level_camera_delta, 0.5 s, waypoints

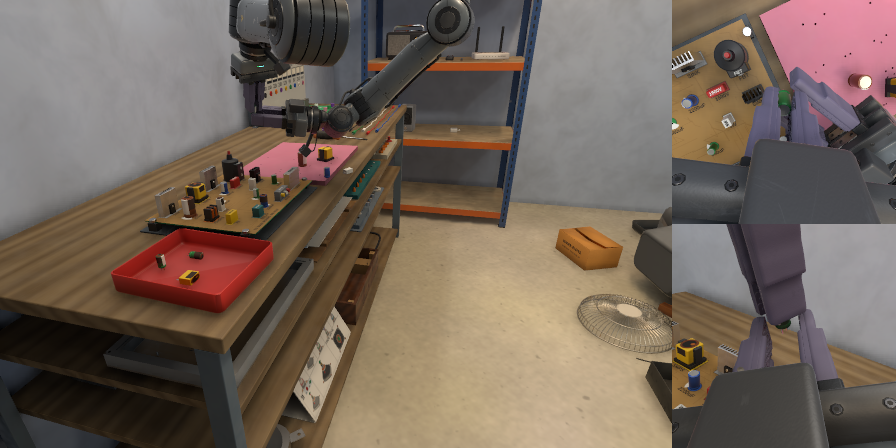R -202 188 1039, -97 -14 -20, -14 -35 93, 25. L -203 160 1028, -19 92 33, 78 -7 62, 11. Base. Camera 1127, -1 43 90, 100 3 0

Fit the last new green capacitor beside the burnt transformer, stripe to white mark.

R554508513493499492500 L503490496500500500489 B500500500
